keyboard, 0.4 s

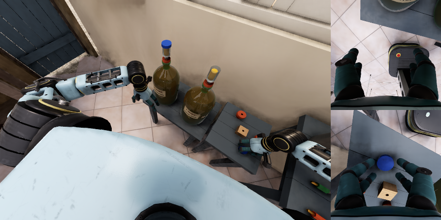R 430 613 78, 0 100 0, -98 0 22, 46, tips 19 -31 131, 19 31 131, -19 31 131, -19 -31 131. L -110 533 315, 0 100 0, 91 0 -42, 112, tips 19 66 131, 19 -66 131, -19 -66 131, -19 66 131. Base. Camera 653, 0 89 45, 100 0 0

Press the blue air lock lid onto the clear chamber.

R> f19 s1
